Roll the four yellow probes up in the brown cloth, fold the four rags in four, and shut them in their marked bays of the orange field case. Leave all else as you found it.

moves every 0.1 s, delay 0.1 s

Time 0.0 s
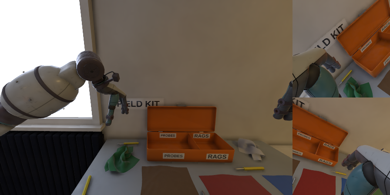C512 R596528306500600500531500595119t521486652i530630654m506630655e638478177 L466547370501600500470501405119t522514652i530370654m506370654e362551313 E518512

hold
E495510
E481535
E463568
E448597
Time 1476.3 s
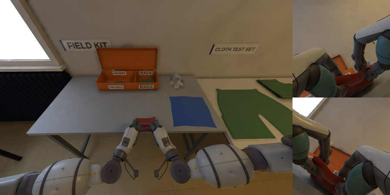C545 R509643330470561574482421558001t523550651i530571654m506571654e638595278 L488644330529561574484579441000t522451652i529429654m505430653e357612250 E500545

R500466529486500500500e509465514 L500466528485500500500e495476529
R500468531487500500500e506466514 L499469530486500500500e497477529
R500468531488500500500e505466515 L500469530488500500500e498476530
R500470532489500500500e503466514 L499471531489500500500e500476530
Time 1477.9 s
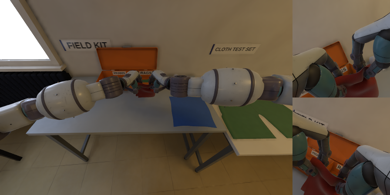C545 R508604385470588538482456588001t523550652i530571654m506571654e637549299 L488605385529587539484545412000t522451652i529430654m505430653e361578291 E500545

R500488540499500500500e487487513 L499487539
R501489540e488488512 L500488540499500500500
R500491540499500500500e486490513 L500492541
R501494541e485493513 L499494541
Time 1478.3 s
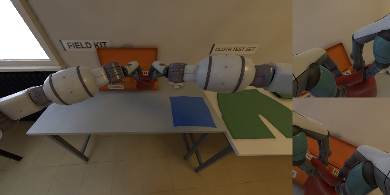C545 R508600402470588536482457589001t523550652i530571654m506571654e631544305 L488600401529588537483543411000t522451652i529430654m505430653e366573298 E500545

R500497542e483496514 L499497541
R500499542501501500500e482498514 L499500542501500500500
R500500542502501500500e481499514 L500501542
R500501541e480500514 L499501541
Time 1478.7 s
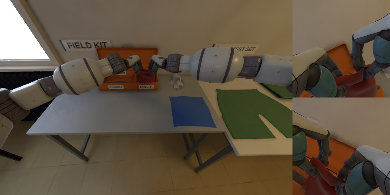C545 R508598419471589536482458589001t523550652i530571654m506571654e624541311 L487599418529588537483543411000t522451652i529430654m505430652e373570305 E500545

R501502541502500500500e480500514 L499501541502500500500
R500503541e479501514 L499503541
R500505541502500500500e476504515 L499506541502499500500
R500505541e475505514 L500505542503499500500
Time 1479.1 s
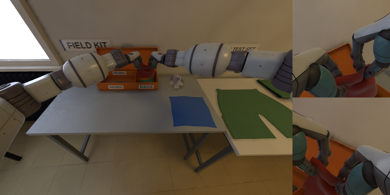C545 R508599436470588537482457588001t523550652i530571654m506571654e615540317 L487599435530588538483544412000t522451652i529430654m505430652e381568312 E500545

R501507541503500500500e474506514 L500507541
R500512540e472509514 L499511540503500500500
R500514539503501500500e471511514 L499513539
R500515534503501500500 L499515534503500500500
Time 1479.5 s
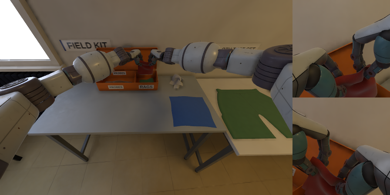C545 R507603454470587540482454587001t523550652i530571654m506571654e601542324 L487603454530587540483546413000t522451652i529430654m505430652e394567320 E500545

R500517527 L500516527
R501515518 L500515519502499500500
R501510512502500500500 L499510512
R500506505 L500507505
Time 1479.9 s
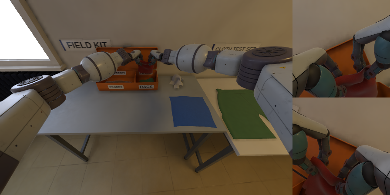C545 R508607462470586541482453586001t523550652i530571654m506571654e594544327 L487607462530586542483548414000t522451652i529430654m505430652e400568322 E500545

hold
hold
L499500500
hold
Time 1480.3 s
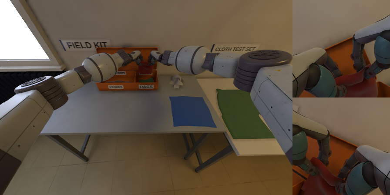C545 R507608464470586542482452586001t523550652i530571654m506571654e593547327 L487609463529586543484548414000t522451652i529430654m505430652e402569323 E500545

hold
R501500501
hold
hold
hold
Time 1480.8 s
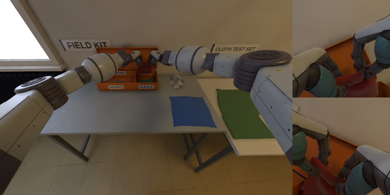C545 R508608464470586542482452586001t523550652i530571654m506571654e593547327 L487609463529586543484548414000t522451652i529430654m505430652e402569323 E500545

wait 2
R500501500 L500500501
R500502501 L500502501501500500500
R501503502 L500503502
R501505503501501500500 L501505503
R501505503 L501504503
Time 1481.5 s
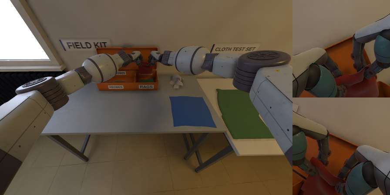C545 R508609464470586542482452586001t523550652i530571654m506571654e592548327 L487609464529585543484549414000t522451652i529430654m505430652e402570323 E500545

R501506503 L500506503
R501503504 L500505503501500500500
R500505503501500500500 L500505503
R500505503 L500506503501500500500
